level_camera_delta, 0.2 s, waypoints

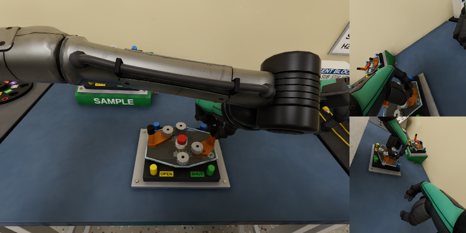R 320 272 278, -1 100 0, -82 -1 57, 33, tips 15 23 124, 23 71 125, 7 71 125, -10 40 66, -21 39 60. L 108 279 254, 0 100 8, 19 7 -98, 3, tips 15 -38 123, 23 -51 123, 6 -61 125, -10 -43 56, -22 -42 51. Base. Head -16 32. Camera 379, 4 69 73, 100 -5 0

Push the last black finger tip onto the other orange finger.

R500500500500500500501t500500500i500499500r500500500l500500500 L498503499499499500497t500495499i499501500m500505499r500500500l501500500 B500500500 E499500
